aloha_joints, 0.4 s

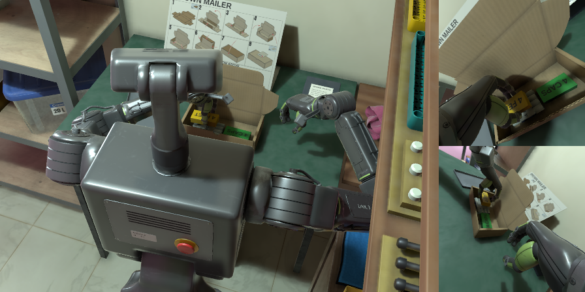R joints 34 51 -28 110 71 -66 -9, 492 -208 968, 10 12 -99, 70 69 16, 28, tips 15 25 124, 23 68 125, 7 68 126, -10 40 66, -22 39 59. L joints 51 22 -58 100 25 -87 54, 530 56 904, -1 1 -100, -100 8 1, 35, tips 15 -20 124, 23 -70 125, 7 -70 126, -10 -42 56, -22 -42 51. Torso joints 449. Base. Camera -447 -188 1889, 65 14 -75, 23 -97 2
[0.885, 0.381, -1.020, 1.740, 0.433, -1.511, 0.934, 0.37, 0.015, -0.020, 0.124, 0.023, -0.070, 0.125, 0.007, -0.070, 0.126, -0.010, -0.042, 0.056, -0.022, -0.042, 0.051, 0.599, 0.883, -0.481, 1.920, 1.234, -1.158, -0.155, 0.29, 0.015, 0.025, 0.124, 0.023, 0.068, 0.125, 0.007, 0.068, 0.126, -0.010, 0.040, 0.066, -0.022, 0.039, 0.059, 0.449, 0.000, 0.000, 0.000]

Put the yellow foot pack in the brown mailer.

[0.847, 0.377, -1.036, 1.706, 0.395, -1.452, 0.941, 0.21, 0.016, -0.035, 0.122, 0.022, -0.062, 0.124, 0.006, -0.062, 0.123, -0.010, -0.043, 0.056, -0.021, -0.041, 0.052, 0.598, 0.884, -0.481, 1.920, 1.235, -1.158, -0.156, 0.29, 0.015, 0.024, 0.124, 0.023, 0.068, 0.125, 0.007, 0.068, 0.126, -0.010, 0.040, 0.066, -0.021, 0.039, 0.059, 0.449, 0.000, 0.000, 0.000]
